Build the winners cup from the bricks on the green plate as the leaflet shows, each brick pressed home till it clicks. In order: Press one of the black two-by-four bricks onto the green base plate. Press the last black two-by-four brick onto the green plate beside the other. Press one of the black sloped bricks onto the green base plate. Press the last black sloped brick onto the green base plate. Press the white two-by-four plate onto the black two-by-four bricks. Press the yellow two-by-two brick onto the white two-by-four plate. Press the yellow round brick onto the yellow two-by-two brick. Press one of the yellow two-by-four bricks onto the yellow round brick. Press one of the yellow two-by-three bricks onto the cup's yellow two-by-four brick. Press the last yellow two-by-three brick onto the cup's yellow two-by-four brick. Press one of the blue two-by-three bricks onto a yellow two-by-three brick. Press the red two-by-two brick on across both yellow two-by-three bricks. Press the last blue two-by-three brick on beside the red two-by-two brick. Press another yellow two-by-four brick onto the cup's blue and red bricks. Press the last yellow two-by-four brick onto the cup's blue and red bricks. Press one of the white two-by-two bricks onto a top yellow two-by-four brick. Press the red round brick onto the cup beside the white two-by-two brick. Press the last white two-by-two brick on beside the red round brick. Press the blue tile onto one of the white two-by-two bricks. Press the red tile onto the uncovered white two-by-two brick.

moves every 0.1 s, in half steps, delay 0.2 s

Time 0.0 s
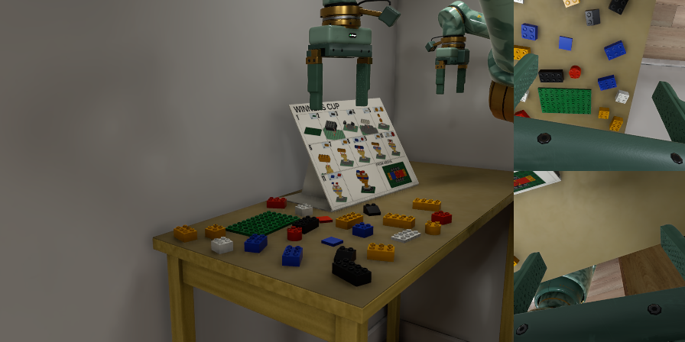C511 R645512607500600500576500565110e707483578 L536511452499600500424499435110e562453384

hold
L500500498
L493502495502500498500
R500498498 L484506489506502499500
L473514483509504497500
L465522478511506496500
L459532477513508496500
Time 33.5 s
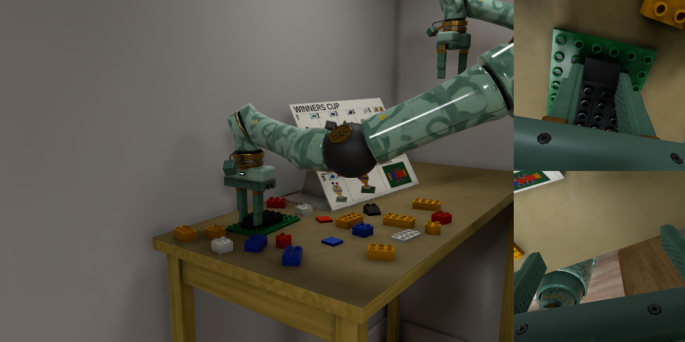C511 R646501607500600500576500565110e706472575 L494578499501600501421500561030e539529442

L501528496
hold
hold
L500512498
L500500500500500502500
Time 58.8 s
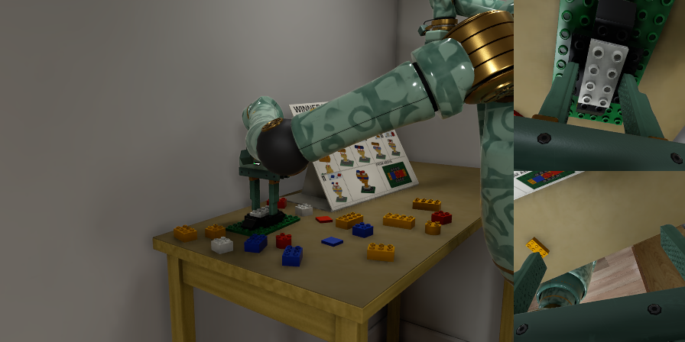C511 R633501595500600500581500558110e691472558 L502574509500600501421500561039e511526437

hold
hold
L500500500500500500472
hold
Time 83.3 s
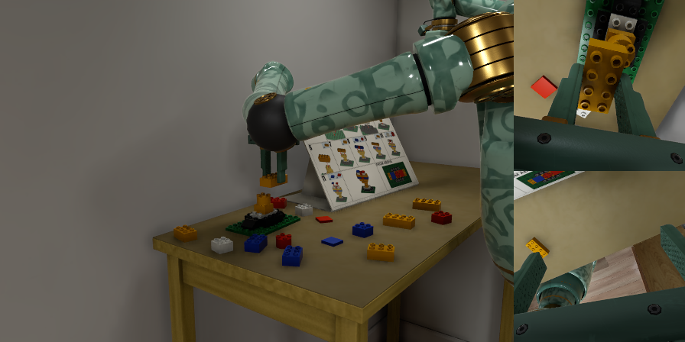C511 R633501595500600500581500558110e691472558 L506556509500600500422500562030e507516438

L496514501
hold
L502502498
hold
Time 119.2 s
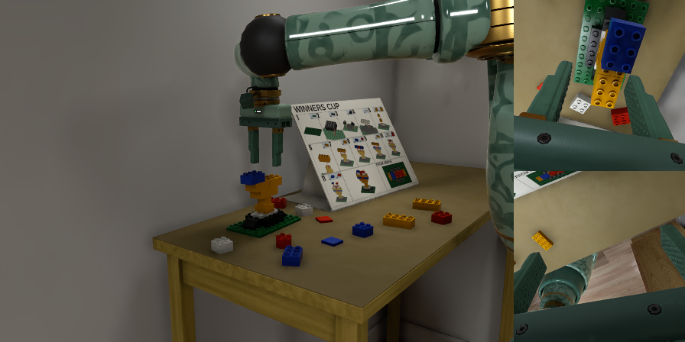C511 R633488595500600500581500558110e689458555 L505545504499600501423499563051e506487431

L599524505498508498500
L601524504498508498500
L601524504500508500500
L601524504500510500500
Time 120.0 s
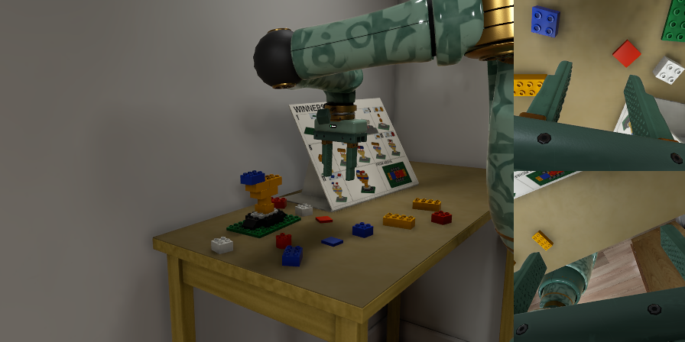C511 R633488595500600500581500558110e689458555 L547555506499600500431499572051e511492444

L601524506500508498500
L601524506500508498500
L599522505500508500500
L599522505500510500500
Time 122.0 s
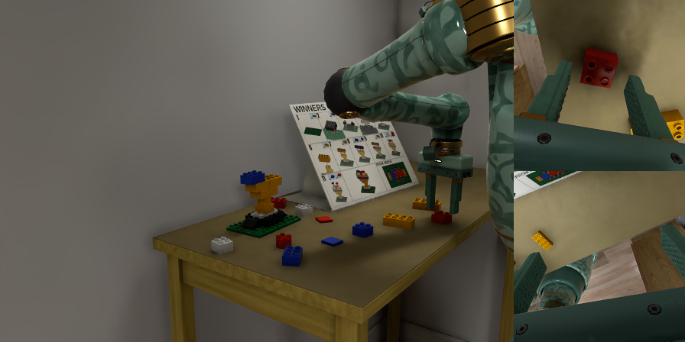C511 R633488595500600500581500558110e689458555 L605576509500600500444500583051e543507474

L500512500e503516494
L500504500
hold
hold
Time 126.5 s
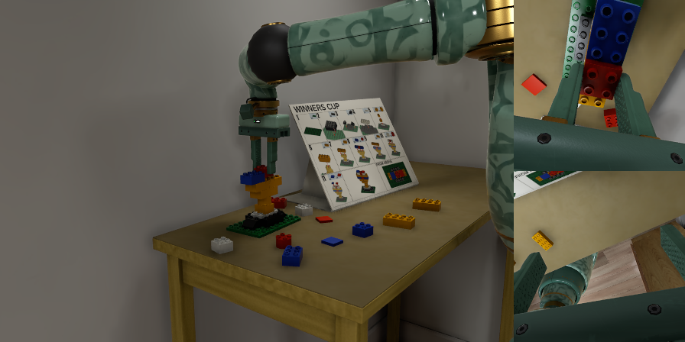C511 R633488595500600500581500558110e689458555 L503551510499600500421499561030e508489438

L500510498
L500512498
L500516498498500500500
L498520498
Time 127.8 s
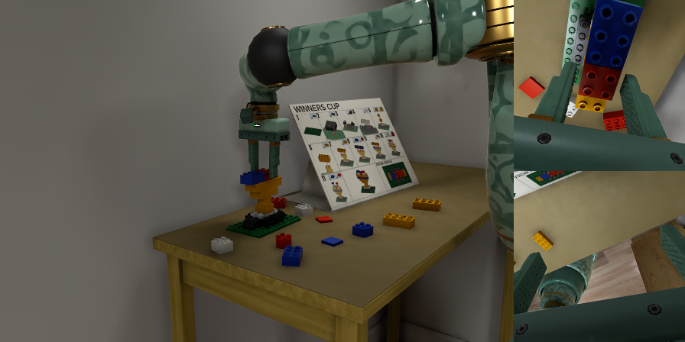C511 R633488595500600500581500558110e689458555 L502553510498600500421499561043e508491438

L500482498
L500468498
L503462492500496500500
L503464484500494500508
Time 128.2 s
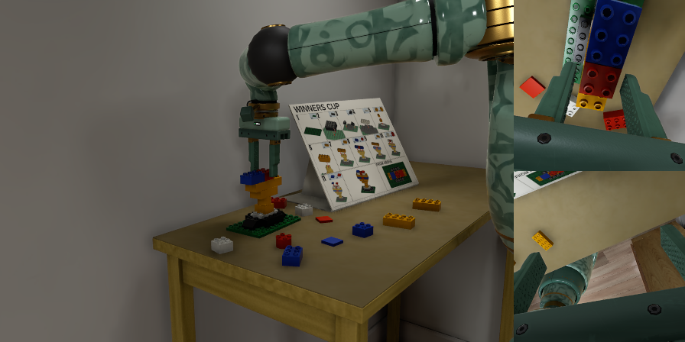C511 R633488595500600500581500558110e689458555 L502551510498600500421498561043e508490438

L505474472500492498500
L507484463500492498500
L510492453500492500500
L514500446500490500500
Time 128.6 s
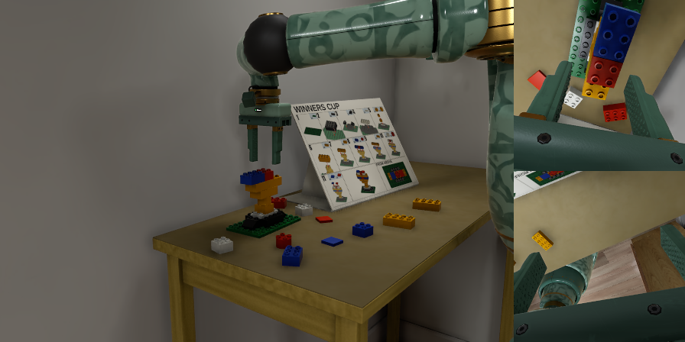C511 R633488595500600500581500558110e689458555 L503544507498600500419498558051e507486434

L515508438500488498500
L514514429498488498500
L517522416498486500500
L521528406500482500500
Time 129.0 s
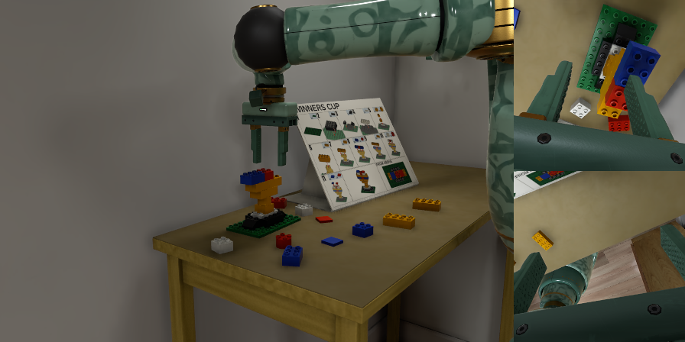C511 R633488595500600500581500558110e689458555 L506544495498600501414498552051e504485422

L520530408500482498500
L517530416498484498500
L514528429498488498500
L513526439500490500500
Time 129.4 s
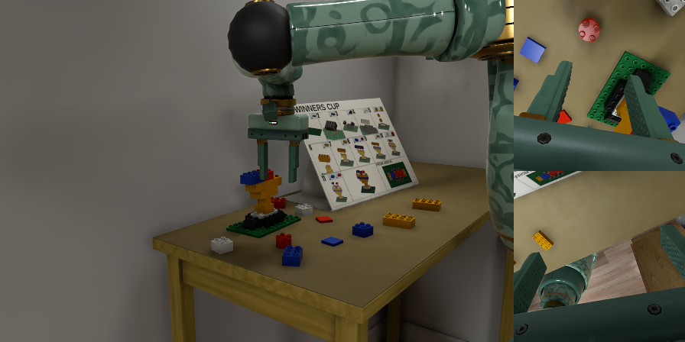C511 R633488595500600500581500558110e689458555 L510550476498600501409498541051e503486404

L511526447500490500500
L510530453500490498500
L509534459498490498500
L508536465498490500500
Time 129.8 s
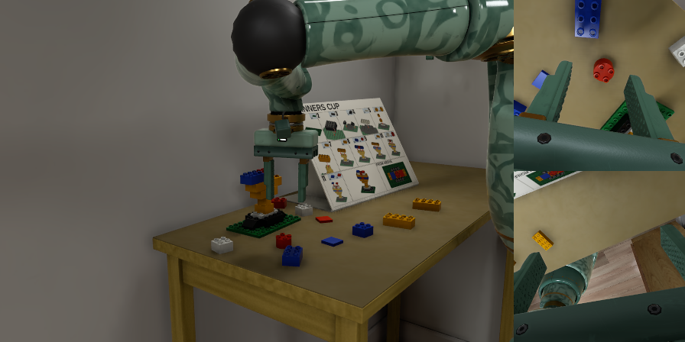C511 R633488595500600500581500558110e689458555 L512556462498600501405498533051e505487392

L507538473500492500500
L506540477500492500500
L505540485500492500500
L501536492500494500500
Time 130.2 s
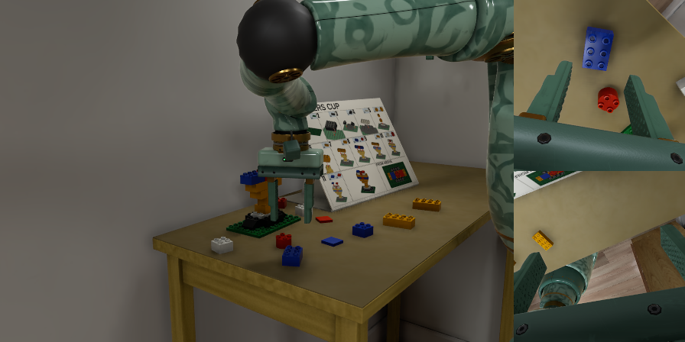C511 R633488595500600500581500558110e689458555 L514564455499600500403499526051e507488386

L501528496500496500500
L501518496
L500508498
hold
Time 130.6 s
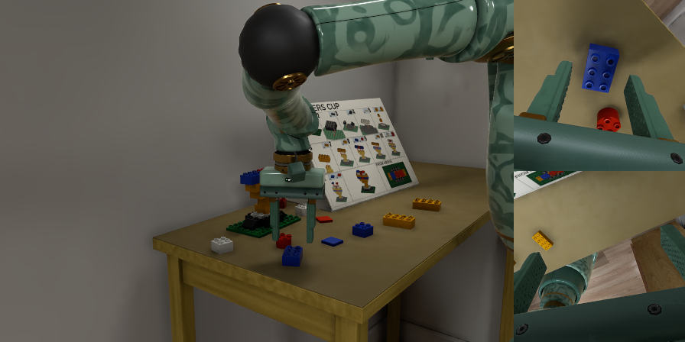C511 R633488595500600500581500558110e689458555 L514572452499600500402499521051e507490386

hold
L500508500
L498518502500498500500
L498526502
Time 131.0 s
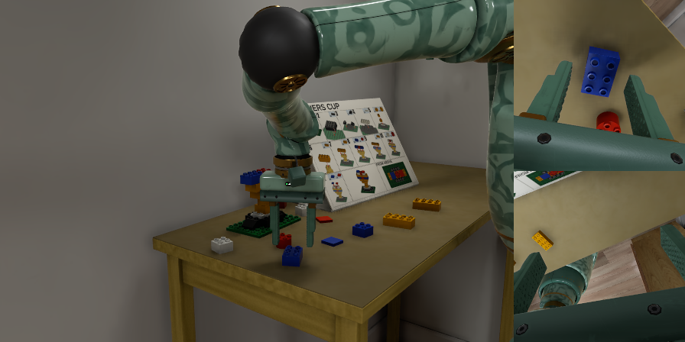C511 R633488595500600500581500558110e689458555 L514573452499600500402499521051e507491386

L498528500
L500522500
L500512500
L500504500
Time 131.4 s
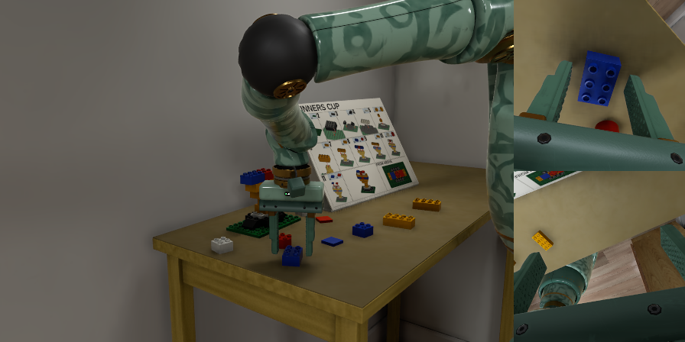C511 R633488595500600500581500558110e689458555 L514578453499600500402499520051e507493388

hold
hold
L500498500500500500460
L500500500500500500460
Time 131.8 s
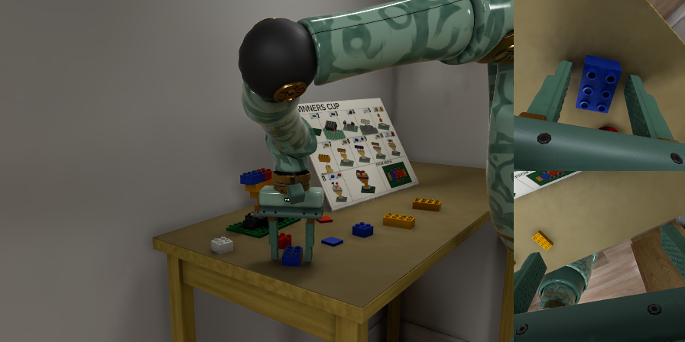C511 R633488595500600500581500558110e689458555 L514580453499600500402499520051e507494388

L500500500502500500460
L502500498
L502498498
L500484500500502500500
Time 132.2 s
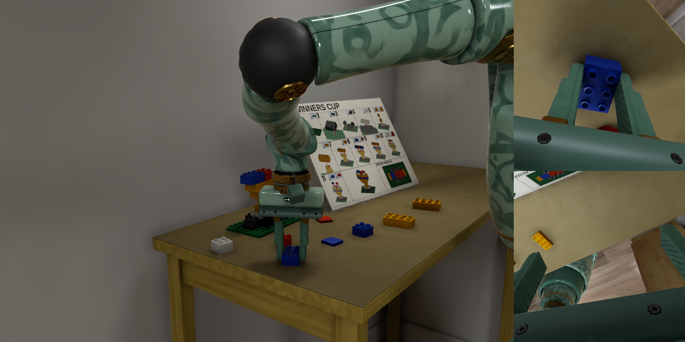C511 R633488595500600500581500558110e689458555 L514580453499600500402499520030e507494388

L500468502
L503460507500504500500
L506460513498506500500
L506462523498508500500
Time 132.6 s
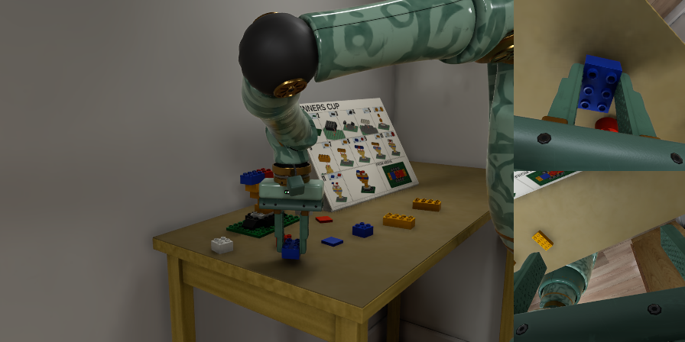C511 R633488595500600500581500558110e689458555 L514576453499600501402499521030e507492387

L509464530500508500500
L511464539500508500500
L514466545500510500500e489492541
L515468553500512500500
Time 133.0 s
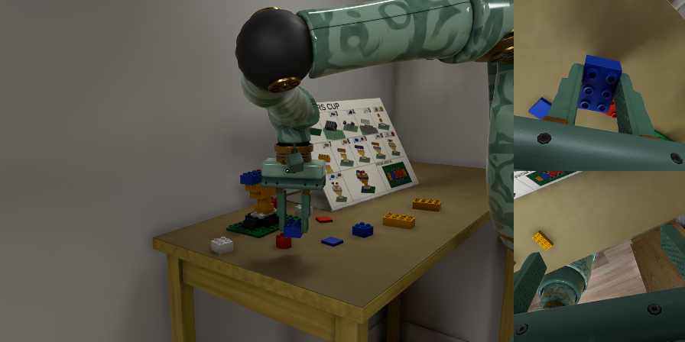C511 R633488595500600500581500558110e689458555 L516567459499600500404499527030e506491389

L516470560500512500500
L515470564500510500500
L511472563500510500500
L507472562500512500500
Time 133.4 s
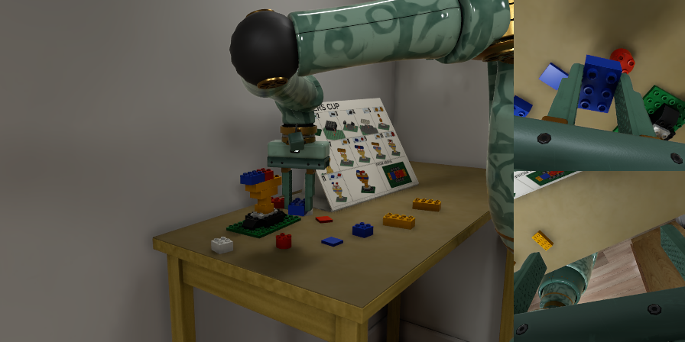C511 R633488595500600500581500558110e689458555 L519561471499600500406499535030e504490401

L504474560500512500500
L497472562502512500500
L491472563502510500500
L487472561502510500500
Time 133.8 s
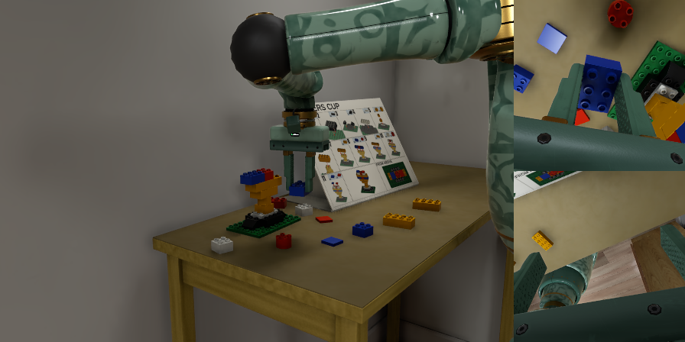C511 R633488595500600500581500558110e689458555 L520555485500600500410500543030e503489414

L484472558500512502500
L475472561500512502500
L473472562502512500500
L471476560502510500500
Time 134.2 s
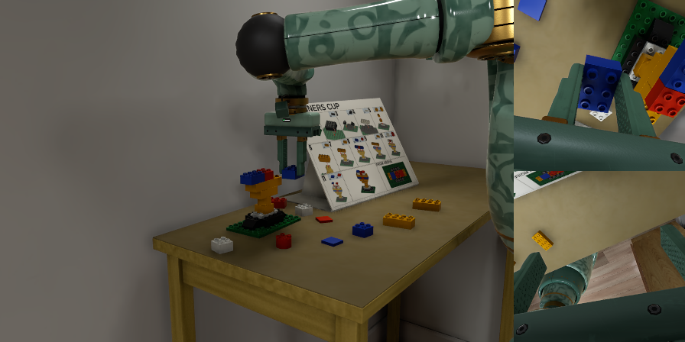C511 R633488595500600500581500558110e689458555 L517549498499600500414500551030e505487426

L472480556502510502500
L475488548500510502500
L479498539500508500500
L485512528502506500500
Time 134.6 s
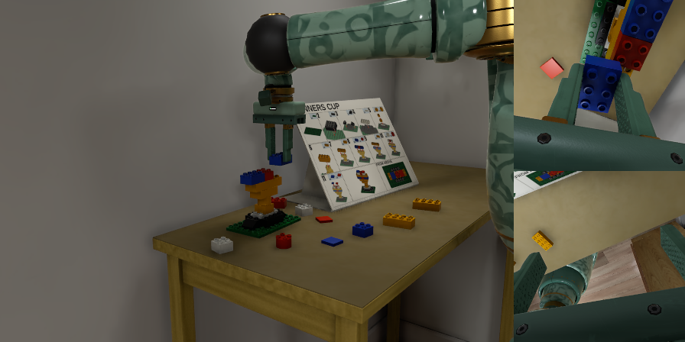C511 R633488595500600500581500558110e689458555 L511544511500600500418500558030e508486438

L491524515502504502500
L497522506
L500516502
hold
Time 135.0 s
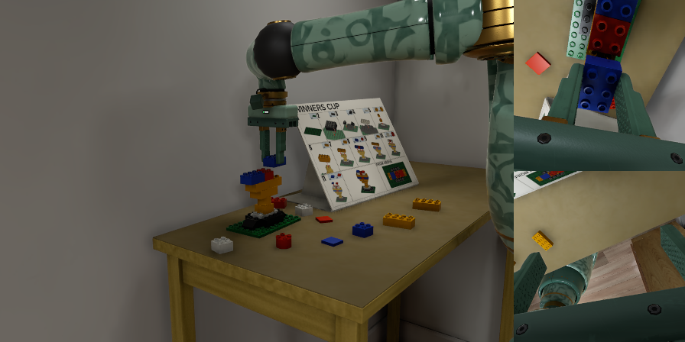C511 R633488595500600500581500558110e689458555 L508547516499600500421499561030e511488444

hold
hold
L499502496
L499506492498502502500
L499512494
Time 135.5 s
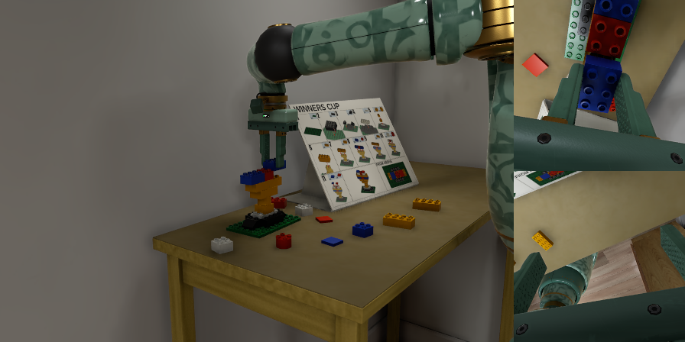C511 R633488595500600500581500558110e689458555 L508549517499600500421499561030e511489445

L500514498500500502500
L500512500
L500510498
L499510496
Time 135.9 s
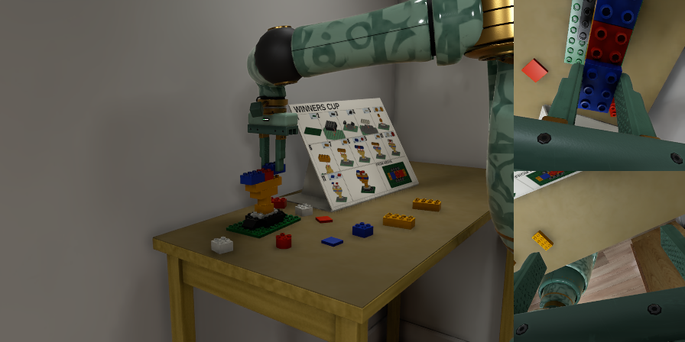C511 R633488595500600500581500558110e689458555 L507551516498600499421499561030e511490444

L497512493498500500500
L497514493
hold
hold
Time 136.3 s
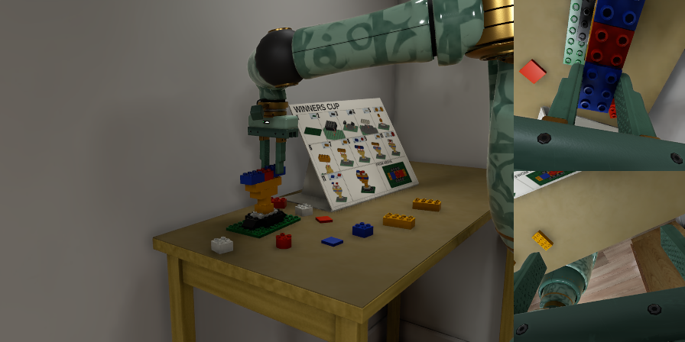C511 R634488595500600500581500558110e689458555 L507552516498600500421498561030e511491444

hold
L495512493
L495516493
L494518491
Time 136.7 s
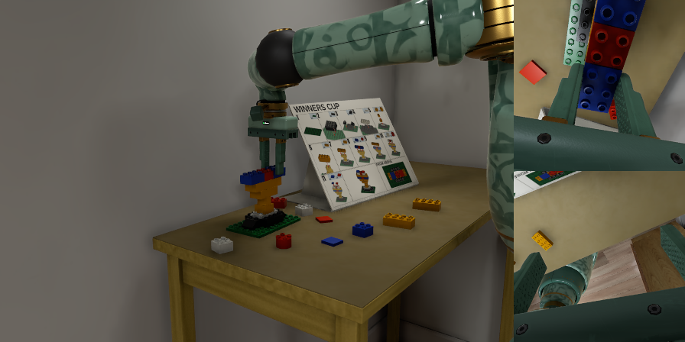C511 R634488595500600500581500558110e689458555 L507553516498600500421499561030e511491444

L494520491
L494520491
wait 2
L497510495
L500500498500500500513
L500498500
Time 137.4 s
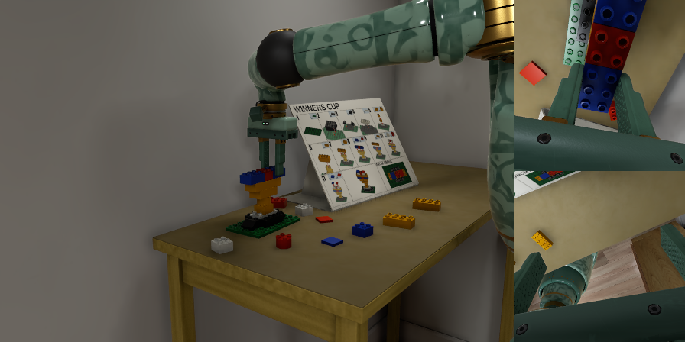C511 R634488595500600500581500558110e689458555 L507553516498600500421499561030e511492444

hold
L502496498
L502494498
L500482500
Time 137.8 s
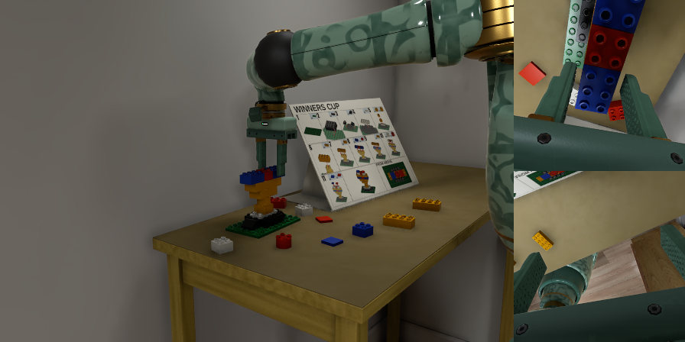C511 R633488595500600500581500558110e689458555 L507553515499600500421499561043e511491444

L500470500
L507464497
L513466496500498500540
L525474496
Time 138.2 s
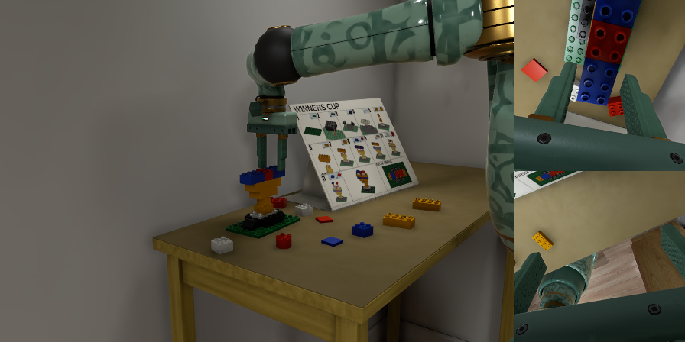C511 R633488595500600500581500558110e689458555 L507549516498600500421499561043e511490444

L536482494
L546490492
L553500489500498500500
L561508488
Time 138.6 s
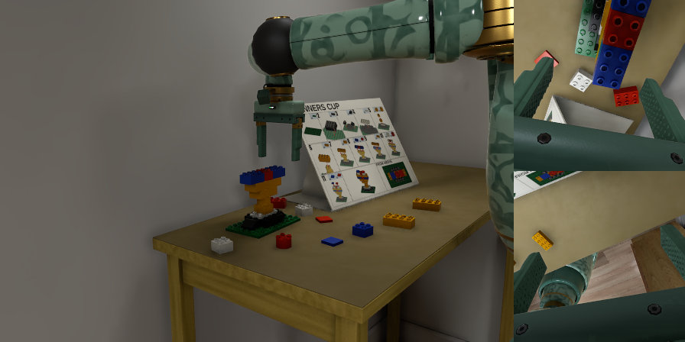C511 R633488595500600500581500558110e689458555 L512544515498600500420499561083e510486443

L567514487500498500500
L580522486
L590528485498498498500
L596530484498496498500
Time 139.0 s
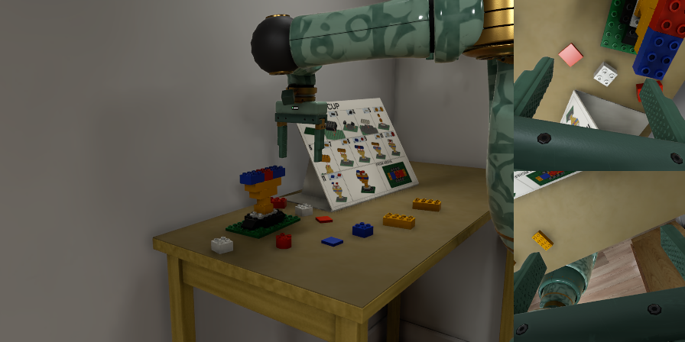C511 R633488595500600500581500558110e689458555 L525545513498600500420498560083e510486443

L598530483500496498500
L596530484
L592530484500498498500
L590532485
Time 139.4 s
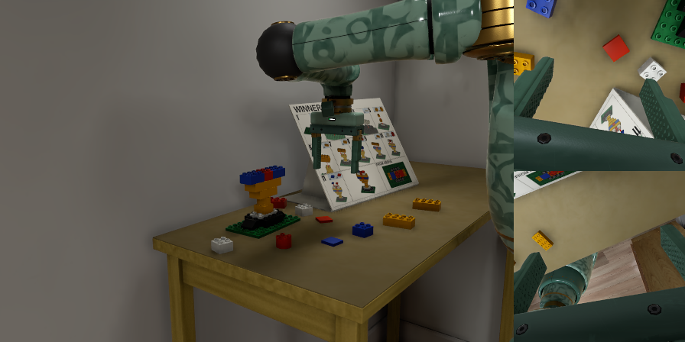C511 R633488595500600500581500558110e689458555 L546551510498600500418499558083e512489447

L582532486500498500500
L571534488500498500500
L561536488500498498500
L548536490500498498500
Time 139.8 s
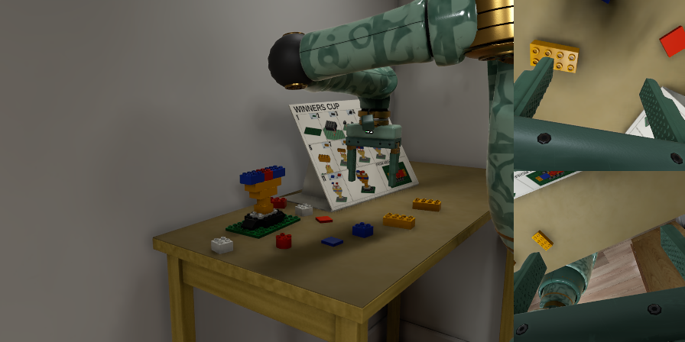C511 R633488595500600500581500558110e689458555 L565559507498600500417499556083e518492455

L538536492
L525534496
L515532497
L507526497502498500500
